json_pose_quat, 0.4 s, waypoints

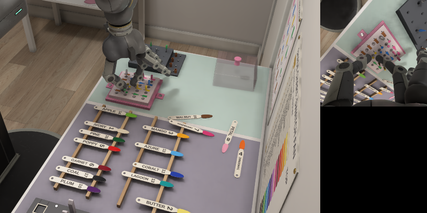R 503 58 49, 6 6 -100, 72 69 8, 10, tips 0 -18 176, 30 117 163, 0 16 178, -30 117 164. Base. Camera 799 -741 739, -18 71 -68, 96 26 3
{"arm": {"position": [0.503, 0.058, 0.049], "rotation": [0.015, 0.391, 0.919, 0.037], "gripper": 0.010, "thumb": [0.000, -0.018, 0.176], "index": [0.030, 0.117, 0.163], "middle": [0.000, 0.016, 0.178], "ring": [-0.030, 0.117, 0.164]}, "base": [0.000, 0.000, 0.000]}

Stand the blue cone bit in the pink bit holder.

{"arm": {"position": [0.504, 0.067, 0.075], "rotation": [0.017, 0.391, 0.920, 0.036], "gripper": 0.011, "index": [0.030, 0.124, 0.157], "ring": [-0.030, 0.124, 0.157]}}
